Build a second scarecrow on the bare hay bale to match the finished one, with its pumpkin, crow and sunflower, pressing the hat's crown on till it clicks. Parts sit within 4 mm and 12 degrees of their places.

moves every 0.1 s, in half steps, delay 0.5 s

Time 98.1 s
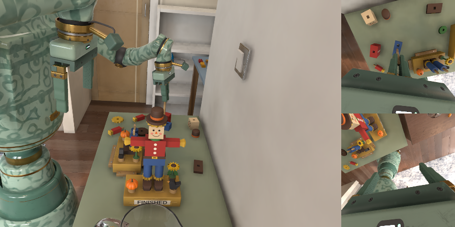C529 R452564375492600502487500401110e413523319 L503615488513599495462500408006e450589538

L474466462498546500500e522468496
L483476475500534500500
L489486484500522500500
L492490489500514502500
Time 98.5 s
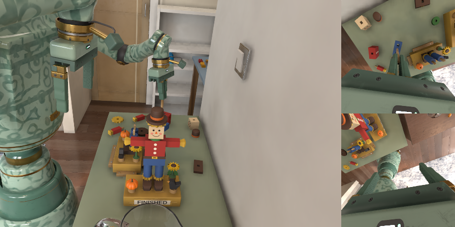C529 R452564375492600502487500401110e413523319 L499609481511599492439500420006e453584537

L491486485500518500500
L488480478500528500500e513482491
L477468466500542500500e522470488
L469458455500554500500e526464479
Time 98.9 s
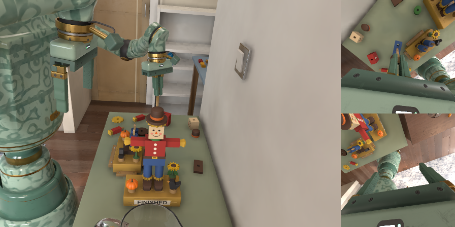C529 R452564375492600501487500401110e413523319 L495604475509599489421500439006e456580537

L466454449500554500500e528456474
L467454453500546500500e526454475
L473464464498532500500
L484476479498518500500
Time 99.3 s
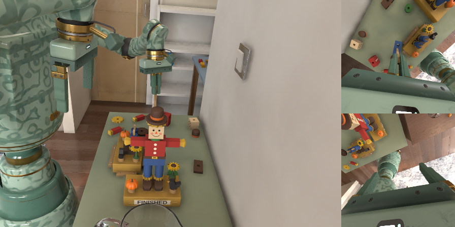C529 R452564375492600501487500401110e413523319 L493600471506599488411500454006e458577535

L494488489
hold
L498500500500500500500
hold
